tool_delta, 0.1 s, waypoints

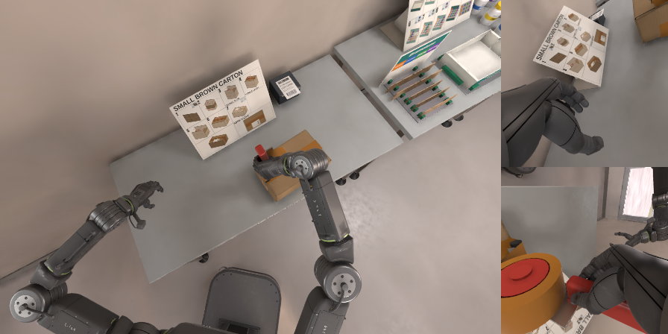R -5 723 262, -23 67 70, -79 29 -54, 16, tips 12 24 104, 16 53 106, 2 52 105, -10 50 100, -23 48 91. L -406 824 169, 0 100 0, -35 0 -94, 47, tips 12 -10 104, 18 -69 106, 4 -69 106, -10 -69 102, -23 -71 92. Base. Camera 1061, -7 95 32, 100 8 0

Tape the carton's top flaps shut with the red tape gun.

R493521498504501494485t499536481i500478491m501493497r500497498l500499500 L500500500500500501484t500490500i500510499m500511499r500511500l500511500 B500500500
